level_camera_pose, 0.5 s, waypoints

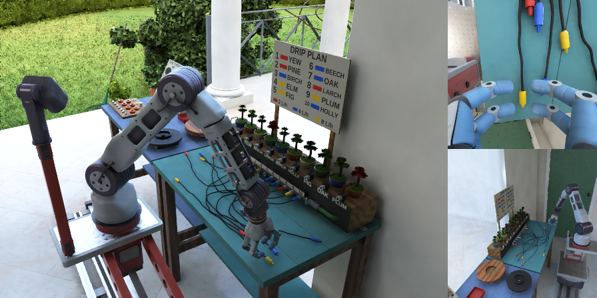R 135 877 966, 17 98 12, 79 -21 57, 21, tips 19 -19 130, 18 19 130, -18 19 131, -18 -18 131. Base. Camera 915, 0 46 89, 100 0 0
R534719492517598512579479557021t500500500i500500500m500500500r500500500 B500500500

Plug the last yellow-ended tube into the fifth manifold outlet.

R534721490517598512580479556021
